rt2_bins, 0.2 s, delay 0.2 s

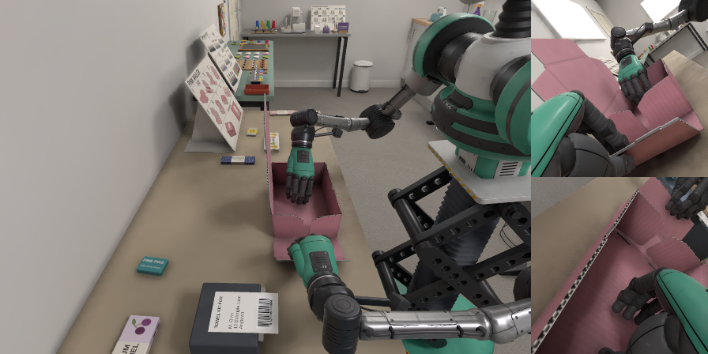R 441 -39 18, 10 1 -100, -2 100 1, 40, tips 15 19 125, 21 75 125, 4 75 125, -13 75 122, -27 77 109. L 442 246 64, 8 -62 -78, -10 78 -62, 0, tips 15 -36 125, 21 -49 125, 4 -51 125, -12 -52 122, -28 -51 110. Base. Camera 530 701 560, 2 -84 -55, -100 -2 0

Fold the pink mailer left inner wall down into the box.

0 128 128 128 128 128 128 143 128 128 128 128 128 128 128 128 128 128 128 128 128 128 128 128 119 141 151 131 129 255 128 128 128 128 128 128 128 128 128 128 128 128 128 128 128 128 128 128
